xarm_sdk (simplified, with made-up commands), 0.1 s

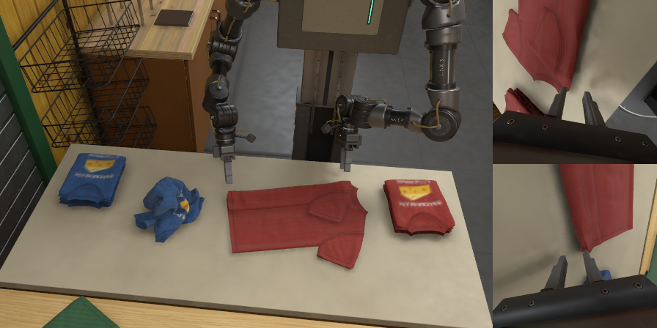R 304 -309 46, 53 13 -84, 81 22 54, 31. L 205 76 47, 53 3 -85, -83 -22 -52, 31. Base. Camera 1431 -111 1205, -72 -9 -69, -12 99 0
right.set_servo_cartesian([304.2, -308.6, 45.6, 147.3, 0.5, 104.5])
right.set_gripper_position(238)
left.set_servo_cartesian([204.9, 76.0, 47.0, -148.6, -5.3, -78.5])
left.set_gripper_position(238)
base.move(0.0, 0.0, 0.0)

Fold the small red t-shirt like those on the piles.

right.set_servo_cartesian([301.7, -308.8, 65.8, 150.3, 0.6, 104.5])
right.set_gripper_position(268)
left.set_servo_cartesian([201.9, 75.1, 66.4, -153.4, -7.5, -79.0])
left.set_gripper_position(269)
